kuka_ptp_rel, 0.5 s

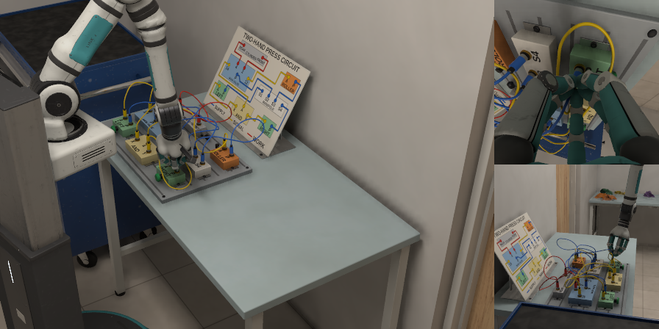R joints 23 31 142 -85 -21 -58, 408 -49 93, 27 27 -92, -52 85 10, 6, tips 0 -11 146, 10 -3 146, 6 8 146, -7 10 146, -11 -5 146. Torso joints 793. Base. Camera -770 -1561 1346, 58 59 -55, 71 -70 0

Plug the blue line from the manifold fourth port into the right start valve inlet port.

PTP_REL {A1 0.04, A2 1.03, A3 -0.33, A4 1.78, A5 -0.08, A6 -1.95}
GRIP(0.0)
